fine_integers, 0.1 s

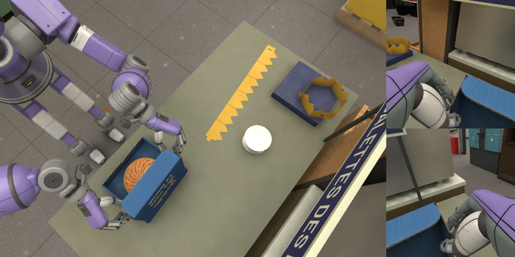R 655 -109 221, 43 46 -78, 73 -69 -1, 13, tips 16 34 125, 21 65 126, 4 60 125, -12 54 120. L 651 107 222, 45 -45 -77, -70 -71 1, 15, tips 15 -32 124, 20 -63 126, 3 -60 125, -12 -54 121. Base. Camera 825 -4 1018, -20 25 -95, 79 61 0
65457,-10939,22124,-25066,-10786,-8855,1348,1586,3415,12484,2117,6515,12611,425,6012,12544,-1250,5353,12048,65079,10683,22202,25335,-10352,9009,1486,1514,-3155,12407,2031,-6312,12572,317,-5969,12505,-1235,-5356,12099,0,0,0

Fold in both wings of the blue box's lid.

65251,-10893,21975,-23694,-12619,-8333,3169,1491,2390,12380,2118,7347,12410,426,6698,12556,-1250,6476,12110,64867,10678,22045,23968,-12353,8526,3029,1488,-2419,12433,2128,-7131,12425,318,-6745,12542,-1233,-6466,12095,0,4,0
